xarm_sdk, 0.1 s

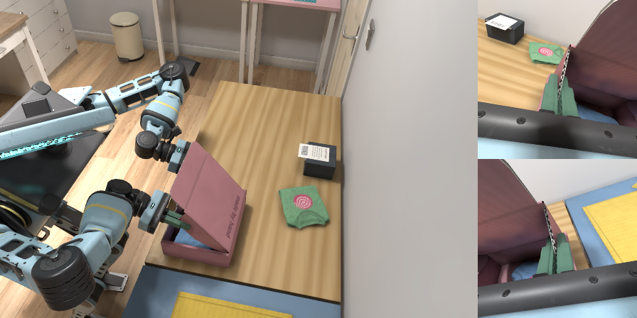R 543 -70 953, 95 -5 -30, -6 -100 -4, 2. L 547 158 955, 95 5 -29, 7 -100 6, 2. Base. Camera 769 -618 1813, -11 69 -71, 98 20 4
right.set_servo_cartesian([542.8, -69.7, 952.5, -171.5, -72.5, -11.8])
right.set_gripper_position(18)
left.set_servo_cartesian([547.0, 158.2, 955.1, 168.8, -72.6, 14.7])
left.set_gripper_position(19)
base.move(0.0, 0.0, 0.0)

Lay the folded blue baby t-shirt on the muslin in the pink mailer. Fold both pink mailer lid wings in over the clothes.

right.set_servo_cartesian([542.0, -68.8, 951.6, -171.5, -72.0, -11.5])
right.set_gripper_position(24)
left.set_servo_cartesian([546.8, 158.0, 952.2, 170.6, -72.2, 13.2])
left.set_gripper_position(24)
base.move(0.1, 0.0, 0.0)
